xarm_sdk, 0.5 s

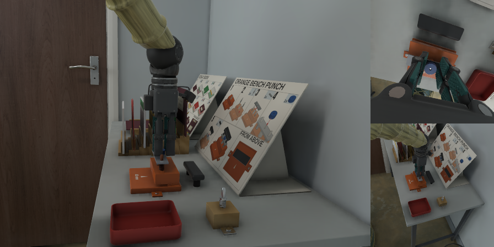R 705 38 94, 0 1 -100, 9 -100 -1, 29. Camera 672 -665 287, 12 98 -18, 99 -12 3
arm.set_servo_cartesian([705.1, 38.1, 94.3, -179.3, -0.3, 5.4])
arm.set_gripper_position(224)

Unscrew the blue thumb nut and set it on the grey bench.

arm.set_servo_cartesian([677.6, 41.7, 95.8, -179.8, -0.1, 5.6])
arm.set_gripper_position(211)
